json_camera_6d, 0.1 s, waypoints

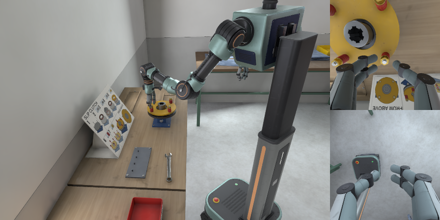R 566 -236 1673, 4 87 50, 79 -33 51, 22, tips 0 -20 145, 12 19 146, -12 19 147. L -88 -39 1450, 6 84 54, -21 54 -81, 30, tips 0 24 146, 12 -23 147, -12 -23 147. Base. Camera 1699, -4 -86 -50
{"right": {"position": [0.566, -0.236, 1.673], "rotation": [-0.606, -0.375, 0.701, 0.794, -0.332, 0.509], "gripper": 0.022, "thumb": [0.000, -0.020, 0.145], "index": [0.012, 0.019, 0.146], "middle": [-0.012, 0.019, 0.147]}, "left": {"position": [-0.088, -0.039, 1.450], "rotation": [0.975, 0.066, -0.213, -0.215, 0.543, -0.812], "gripper": 0.030, "thumb": [0.000, 0.024, 0.146], "index": [0.012, -0.023, 0.147], "middle": [-0.012, -0.023, 0.147]}, "base": [0.000, 0.000, 0.000]}

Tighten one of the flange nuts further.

{"right": {"position": [0.567, -0.236, 1.675], "rotation": [-0.606, -0.375, 0.702, 0.794, -0.332, 0.509], "gripper": 0.022, "thumb": [0.000, -0.020, 0.145], "index": [0.012, 0.018, 0.146], "middle": [-0.012, 0.018, 0.146]}, "left": {"position": [-0.087, -0.026, 1.457], "rotation": [0.982, 0.047, -0.185, -0.180, 0.545, -0.819], "gripper": 0.030, "thumb": [0.000, 0.024, 0.146], "index": [0.012, -0.023, 0.147], "middle": [-0.012, -0.023, 0.147]}, "base": [0.000, 0.000, 0.000]}
